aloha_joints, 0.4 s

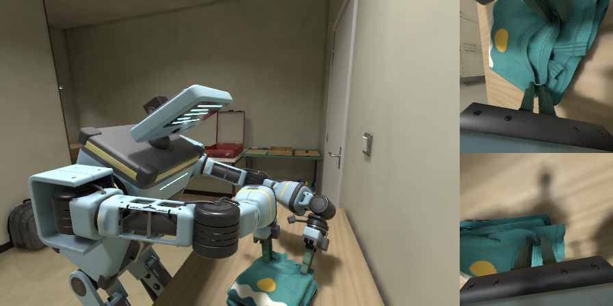R joints 116 0 -100 85 -97 84 99, 472 62 843, 10 -8 -99, 22 97 -6, 18. L joints 98 15 -69 54 105 -82 -167, 592 27 846, -25 -60 -76, 25 72 -65, 10. Torso joints 390. Base. Camera 553 -600 1346, -30 93 -20, 95 30 -2
[1.706, 0.257, -1.211, 0.949, 1.829, -1.423, -2.913, 0.09, 2.029, -0.006, -1.748, 1.486, -1.693, 1.466, 1.728, 0.16, 0.390, 0.000, 0.000, 0.000]

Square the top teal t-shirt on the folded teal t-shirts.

[1.704, 0.260, -1.211, 0.964, 1.823, -1.414, -2.907, 0.06, 2.027, 0.017, -1.744, 1.512, -1.697, 1.454, 1.732, 0.09, 0.390, 0.000, 0.000, 0.000]
